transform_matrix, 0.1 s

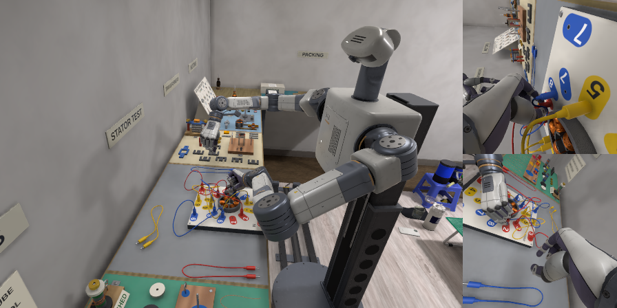R 521 -314 158, 0 0 -100, 43 90 0, 8, tips 15 30 125, 15 63 125, 6 43 74, -10 40 66, -21 39 59. L 464 -155 48, 73 -12 -68, 17 99 0, 0, tips 14 -37 123, 16 -58 125, 6 -44 63, -10 -41 57, -22 -41 52. Base. Camera 550 777 744, -9 -87 -48, -100 9 3
right matrix: -0.905 0.425 -0.004 0.521 0.425 0.905 0.002 -0.314 0.005 0.000 -1.000 0.158; gripper: 0.008; thumb: 0.015 0.030 0.125; index: 0.015 0.063 0.125; middle: 0.006 0.043 0.074; ring: -0.010 0.040 0.066; little: -0.021 0.039 0.059
left matrix: -0.667 0.168 0.726 0.464 0.115 0.986 -0.123 -0.155 -0.736 0.001 -0.677 0.048; gripper: 0.000; thumb: 0.014 -0.037 0.123; index: 0.016 -0.058 0.125; middle: 0.006 -0.044 0.063; ring: -0.010 -0.041 0.057; little: -0.022 -0.041 0.052
base: 0.000 0.000 0.000

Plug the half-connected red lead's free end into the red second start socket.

right matrix: -0.905 0.426 -0.005 0.522 0.426 0.905 0.002 -0.314 0.006 -0.001 -1.000 0.157; thumb: 0.015 0.030 0.124; index: 0.016 0.064 0.125
left matrix: -0.667 0.168 0.726 0.462 0.115 0.986 -0.123 -0.156 -0.736 0.001 -0.677 0.049; thumb: 0.015 -0.039 0.122; index: 0.016 -0.054 0.123; middle: 0.006 -0.043 0.068; ring: -0.010 -0.042 0.062; little: -0.022 -0.040 0.056
